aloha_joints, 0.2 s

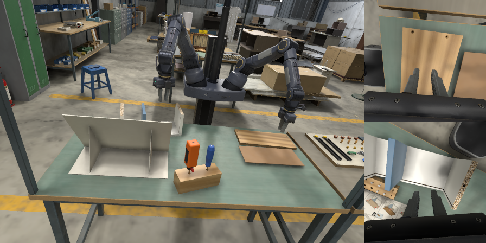R joints 12 34 -4 77 -19 64 -39, 529 -377 212, 1 0 -100, -51 86 -1, 24. L joints 14 47 -3 80 -24 49 -91, 538 344 87, -1 0 -100, 100 0 -1, 24. Torso joints 591. Base. Camera 1589 -357 682, -87 8 -49, 3 99 11
[0.251, 0.828, -0.045, 1.399, -0.411, 0.860, -1.589, 0.22, 0.216, 0.599, -0.073, 1.341, -0.331, 1.119, -0.672, 0.22, 0.591, 0.000, 0.000, 0.000]

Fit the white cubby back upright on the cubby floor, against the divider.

[0.251, 0.828, -0.045, 1.399, -0.411, 0.859, -1.589, 0.22, 0.133, 0.605, -0.035, 1.414, -0.363, 1.096, -0.685, 0.22, 0.591, 0.000, 0.000, 0.000]
